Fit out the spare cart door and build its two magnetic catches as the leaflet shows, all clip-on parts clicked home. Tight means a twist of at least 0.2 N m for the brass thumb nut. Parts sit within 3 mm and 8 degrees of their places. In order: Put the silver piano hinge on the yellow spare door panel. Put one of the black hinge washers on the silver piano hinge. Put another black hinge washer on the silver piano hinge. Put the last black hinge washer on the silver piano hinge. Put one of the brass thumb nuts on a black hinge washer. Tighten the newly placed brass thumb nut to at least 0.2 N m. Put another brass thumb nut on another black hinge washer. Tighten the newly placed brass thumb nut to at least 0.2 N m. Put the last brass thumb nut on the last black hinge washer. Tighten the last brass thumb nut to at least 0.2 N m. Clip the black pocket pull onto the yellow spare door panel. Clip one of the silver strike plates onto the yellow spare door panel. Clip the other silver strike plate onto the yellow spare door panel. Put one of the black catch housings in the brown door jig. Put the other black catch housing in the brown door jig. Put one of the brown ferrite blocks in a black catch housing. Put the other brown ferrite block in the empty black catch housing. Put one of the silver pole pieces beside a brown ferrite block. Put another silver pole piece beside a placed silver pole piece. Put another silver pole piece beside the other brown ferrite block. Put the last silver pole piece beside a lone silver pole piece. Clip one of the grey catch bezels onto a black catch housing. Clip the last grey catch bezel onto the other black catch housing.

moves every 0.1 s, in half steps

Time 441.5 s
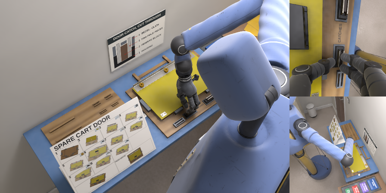C554 R553836478517596477559472424011t500482676i515516678m485516678e628698519

R500490497503500503500t500490500i500510500m500510500
R500484497508500506500t500490500
R503480494519500512500i500507500m500507500
R501482489526500520500
R488488468526500520500
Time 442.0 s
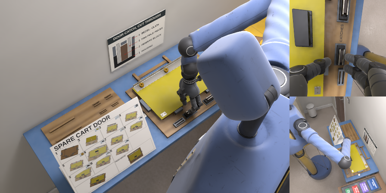C554 R553833477506599492561490421032t500472676i515526678m485526678e636696516

R471498450523502517500e490506504
R459508437514502509500
R454514434
R463514444
R479508462
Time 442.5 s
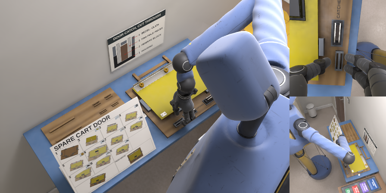C554 R543836464501600500560500420032t500472676i515526678m485526678e621702521

R494502478
hold
hold
hold
hold
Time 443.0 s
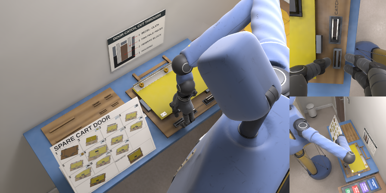C554 R542837461500600500560500420032t500472676i515526678m485526678e618703521

R499498499
R499498499
R499498499
hold
hold
R500508497
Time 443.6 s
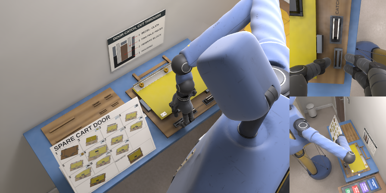C554 R541837462500600500560500420032t500472676i515526678m485526678e618703521

R502520496
R500522494
R500518494
R500514497
R500510497500500503500
